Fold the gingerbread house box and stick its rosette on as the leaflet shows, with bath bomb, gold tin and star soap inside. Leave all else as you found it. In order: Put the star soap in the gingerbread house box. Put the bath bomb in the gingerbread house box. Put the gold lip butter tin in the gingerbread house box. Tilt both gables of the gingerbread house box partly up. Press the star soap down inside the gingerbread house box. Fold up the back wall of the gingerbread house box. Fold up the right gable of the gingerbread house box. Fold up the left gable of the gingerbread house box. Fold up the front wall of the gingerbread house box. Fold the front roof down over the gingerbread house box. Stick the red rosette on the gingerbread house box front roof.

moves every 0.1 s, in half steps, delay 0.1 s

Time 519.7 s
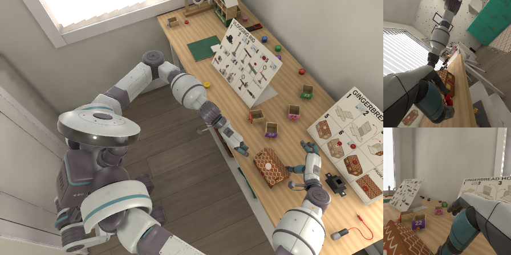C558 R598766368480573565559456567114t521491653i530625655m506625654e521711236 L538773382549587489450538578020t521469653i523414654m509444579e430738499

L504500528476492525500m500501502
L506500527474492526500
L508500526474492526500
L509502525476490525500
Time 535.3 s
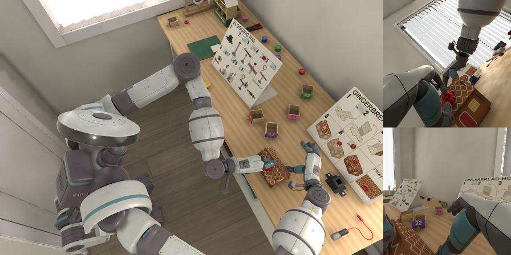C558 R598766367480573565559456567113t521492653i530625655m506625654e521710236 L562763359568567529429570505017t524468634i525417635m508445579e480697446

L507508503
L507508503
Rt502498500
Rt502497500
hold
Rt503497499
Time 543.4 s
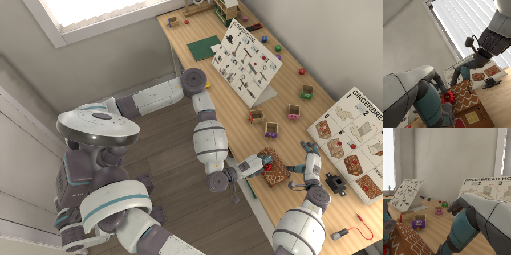C558 R598766367480573565559456568113t520492653i530625655m506625654e521710236 L561763359568566531444574463018t525468633i526417635m508444578e486714439

Rt503498500 L508512505e502500496
hold
hold
Rt504496499
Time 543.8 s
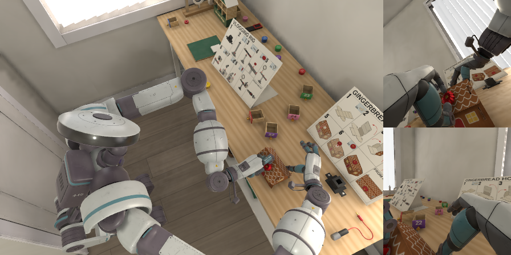C558 R598766367480573565559456568112t520493654i530625655m506625654e521711236 L562763359568566531444574463018t524468633i526416635m508444578e486714439

hold
hold
Rt505495499
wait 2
Rt505495499 L504508502
Rt506494499 L501506502
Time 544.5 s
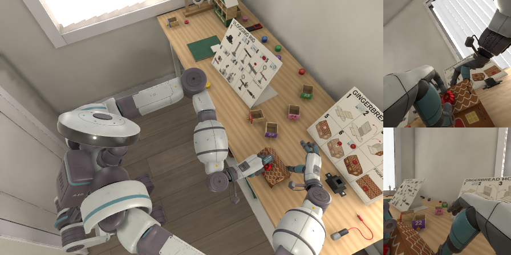C558 R598766367480573565559456568113t520492653i530625655m506625654e521711236 L562763359568566531444574463018t524468633i526416635m508444578e486714439

L500504500
L497502499
hold
L497502499
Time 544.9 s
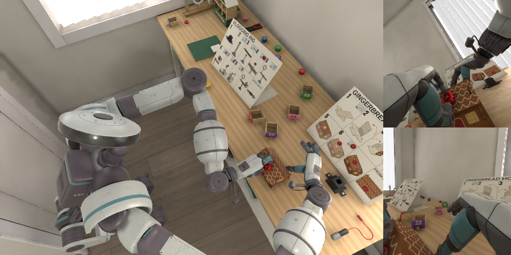C558 R598766367479573565559456568115t522490653i530625655m506625654e521711236 L561763359568567531444574463018t524468633i526416635m508444578e486714439

L500502500
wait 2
Rt503498500 Lt501495498i501505498
Lt500500499i500501500
Rt502499500 Lt500501500i500499500
hold
Lt500502500i500498500
Rt501499500 Li500498500
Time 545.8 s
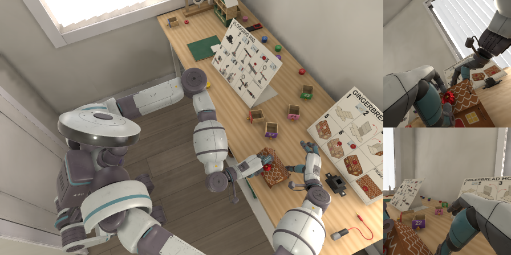C558 R598766367479573565559456568115t523489653i530625655m506625654e521711236 L561763359568567531444574463019t524469633i526416635m508444578e486714439

Rt501500500 Lt500502500
hold
Rt500501500
Rt498501500 Lt500499500m500501506
Lm500501507
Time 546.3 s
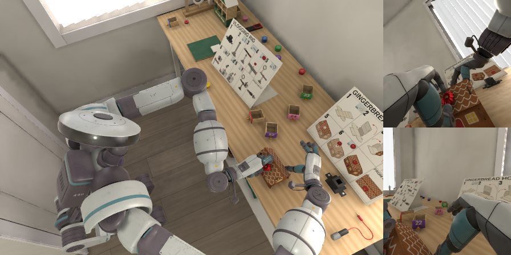C558 R598766368479573565559456568115t524490653i530625655m506625654e521711236 L561763359568567531444574463022t524471633i526414635m508444578e486714439

Lm500500507
Lm500500507
Lm500501506
Lm500501505
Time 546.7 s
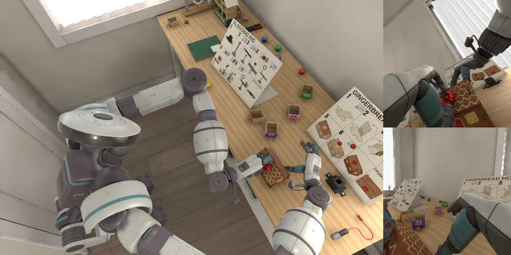C558 R598766367479573565559456568114t522490653i530625655m506625654e521711236 L561763359568567531444574463021t524470633i526414635m508444585e486714439

Lt500503500i499496500
L500498500m500500502
Lt500503500
hold
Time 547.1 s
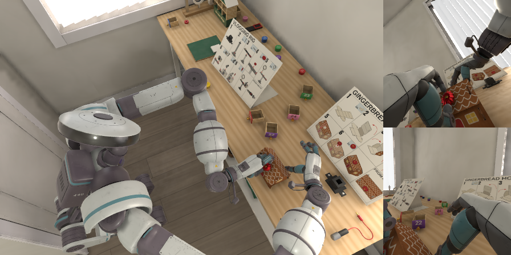C558 R598766367479573565559456568114t522490653i530625655m506625654e521711236 L561763359568567531444574463024t524472633i525411635m508446592e486714439

hold
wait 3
R508500505 L493494497t500503501i499497501m500500501
R516500506 L487488494t498507507i498493507
R519496507 L484484494t497509513i497491512e501486497
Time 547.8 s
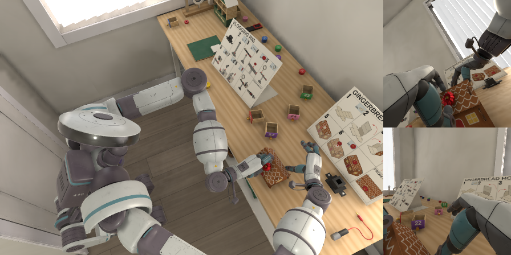C558 R599766368479573565559456568114t522490653i530625655m506625654e521711236 L560762359568567531444574463028t524475634i524408636m508446593e486714439

R518492505 L482482495501502502500t497510516i497490516
R517482501 L478478495504504502500t499509513i499493512
R514470493 L476472496507508503500t502506507
R515456483 L471468500510512505500t502503503i501499502
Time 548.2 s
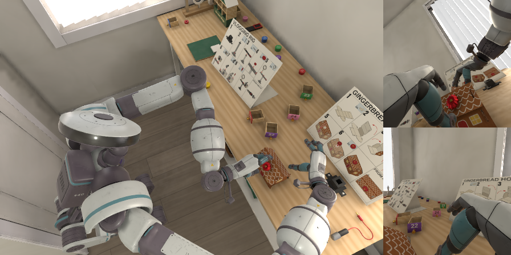C558 R603764369479573565559456568114t522490653i530625655m506625654e523710239 L556758358568567531442574466047t521488652i521396654m508446593e485710439

R514446477 L468464502514514507500t500500501i500499500e484450520
R512440475 L466462503516516506500t499500500e481444522
R510438475 L466460503516516506500e478440524
R511438473 L466460503514516507500
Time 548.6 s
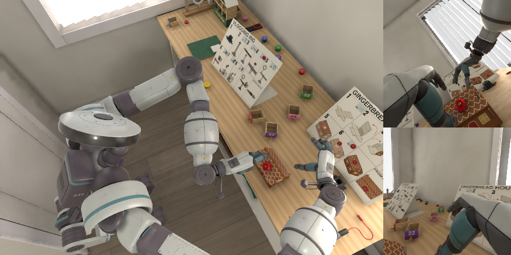C558 R606752364479573565559456568114t522490653i530625655m506625654e521704238 L549751358568566531436575480048t522489653i522395654m508446593e482701443

R512438475e489476490 L468462502514516507500
R510452479 L473470503513514508500
R507462486 L481476503510510505500
R505478492 L489486502
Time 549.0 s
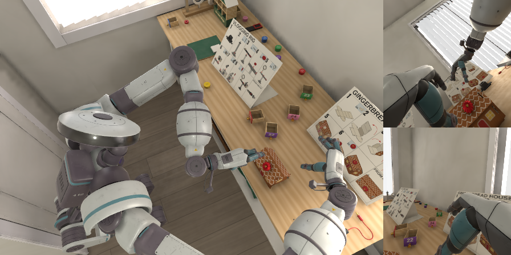C558 R608740359479573565559456568114t522490653i530625655m506625654e519699236 L543743358568567530431572495049t521489653i521395654m508446593e477691448

L497496499501502502500
L502500499
hold
R500500500
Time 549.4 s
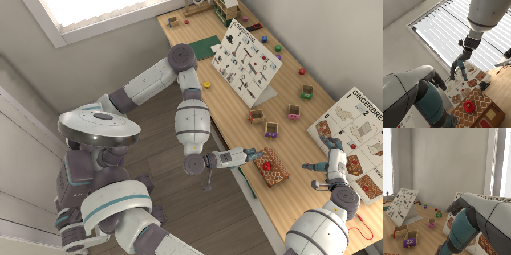C558 R608739358479573565559456568114t522490653i530625655m506625654e519698236 L542742358568567530430572497049t521489653i521395654m508446593e476689450

hold
hold
hold
hold
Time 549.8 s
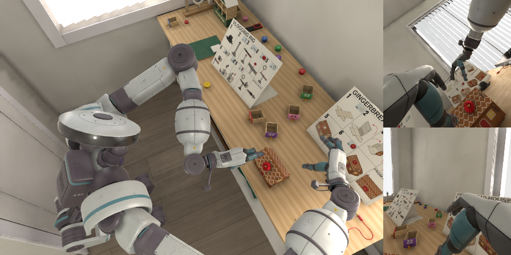C558 R608739358479573565559456568114t522490653i530625655m506625654e519698236 L542742358568567530430572497049t521489653i521395654m508446593e476689450

hold
hold
hold
hold
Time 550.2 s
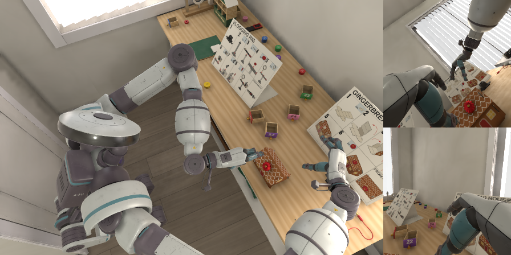C558 R608739358479573565559456568114t522490653i530625655m506625654e519698236 L542742358568567530430572497049t521489653i521395654m508446593e476689450

done
